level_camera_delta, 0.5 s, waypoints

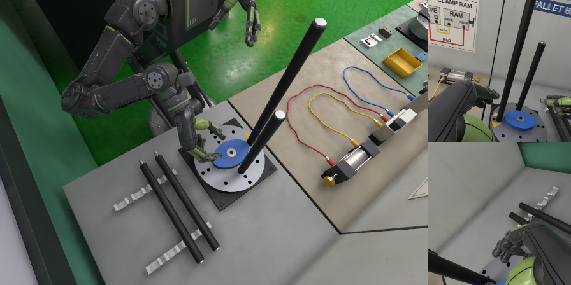R 67 523 243, 86 50 -10, -26 27 -93, 36, tips 15 21 124, 24 72 125, 6 72 125, -10 40 66, -21 39 59. L 89 406 537, -35 65 -67, -83 12 54, 96, tips 15 12 123, 21 -106 124, 4 -106 125, -13 -107 122, -28 -104 102. Base. Camera 721, 9 90 43, 99 -10 0

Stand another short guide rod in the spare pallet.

R418569411529530553499t500499500i500500500m500500500r500500500l500501499 L500500500 B500500500
